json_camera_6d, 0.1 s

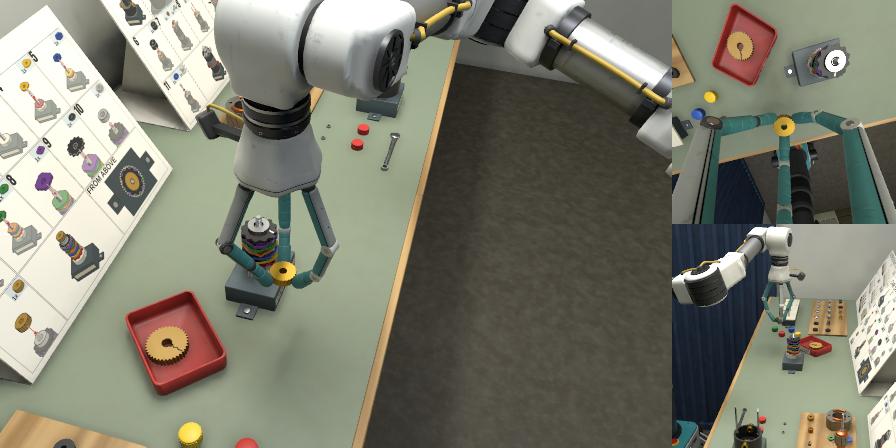R -61 54 680, -4 72 69, 87 -32 38, 23, tips 0 -17 198, 15 9 199, -16 10 199. Base. Camera 643, 5 -73 -68
{"arm": {"position": [-0.061, 0.054, 0.680], "rotation": [-0.500, -0.614, 0.611, 0.865, -0.322, 0.385], "gripper": 0.023, "thumb": [0.000, -0.017, 0.198], "index": [0.015, 0.009, 0.199], "middle": [-0.016, 0.010, 0.199]}, "base": [0.000, 0.000, 0.000]}

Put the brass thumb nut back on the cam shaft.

{"arm": {"position": [-0.079, 0.008, 0.708], "rotation": [-0.548, -0.597, 0.586, 0.836, -0.364, 0.411], "gripper": 0.009, "thumb": [0.000, 0.006, 0.189], "index": [-0.014, -0.008, 0.186], "middle": [0.014, -0.009, 0.184]}, "base": [0.000, 0.000, 0.000]}
